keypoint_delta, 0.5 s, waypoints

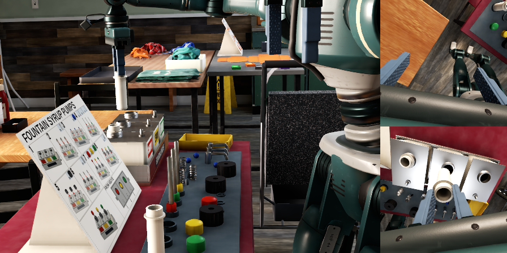R -207 218 1659, 0 100 -1, -35 1 94, 29. L 141 90 843, 0 100 0, -26 0 96, 110. Base. Camera 499, -1 23 97, 100 3 0

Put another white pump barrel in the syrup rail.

R496510511490500529510500475 L500500499 B500500500
